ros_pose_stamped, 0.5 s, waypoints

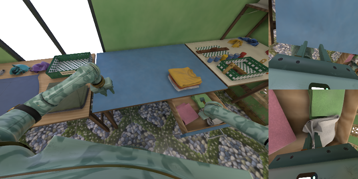R 448 -477 720, 24 -42 -88, 46 -75 48, 10. L 425 217 888, 15 -16 -98, 39 -90 21, 40. Base. Head 9 54. Camera 135 11 1370, 58 9 -81, 15 -99 0
right_pose: {position: {x: 0.4479, y: -0.4768, z: 0.7204}, orientation: {x: 0.933, y: 0.262, z: 0.062, w: 0.240}}
right_gripper: {position: 0.0096}
left_pose: {position: {x: 0.4248, y: 0.2171, z: 0.8880}, orientation: {x: 0.972, y: 0.207, z: 0.056, w: 0.096}}
left_gripper: {position: 0.0400}
base: {forward: 0.0000, left: 0.0000, turn_left: 0.000}
head: {pan: 0.151, tilt: 0.949}

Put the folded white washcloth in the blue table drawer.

right_pose: {position: {x: 0.4485, y: -0.4776, z: 0.7253}, orientation: {x: 0.912, y: 0.256, z: 0.082, w: 0.310}}
right_gripper: {position: 0.0278}
left_pose: {position: {x: 0.4249, y: 0.2173, z: 0.8880}, orientation: {x: 0.972, y: 0.207, z: 0.056, w: 0.097}}
base: {forward: -0.0001, left: 0.0000, turn_left: 0.000}
